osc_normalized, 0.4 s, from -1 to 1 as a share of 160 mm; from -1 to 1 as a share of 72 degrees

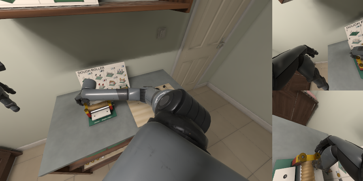R 645 -147 133, -1 0 -100, 90 44 -1, 28, tips 16 25 123, 25 69 124, 6 69 124, -13 41 63. L 604 58 431, 0 0 -100, -100 0 0, 96, tips 17 13 122, 29 -106 123, 6 -107 125, -18 -107 121. Base. Head -53 47. Camera 98 -64 710, 41 -54 -73, -80 -61 0

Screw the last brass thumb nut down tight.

[0.004, -0.005, 0.002, 0.000, -0.001, 0.593, 0.42, 0.000, 0.000, 0.000, 0.002, 0.006, 0.001, 0.000, 0.000, 0.000, 0.000, 0.000, 0.006, 0.000, 0.000, 0.000, 0.000, 0.000, 0.000, -1.00, 0.000, 0.000, 0.000, 0.000, 0.000, 0.000, 0.000, 0.000, 0.000, 0.000, 0.000, 0.000, 0.000, 0.000, 0.000, 0.000, 0.000]
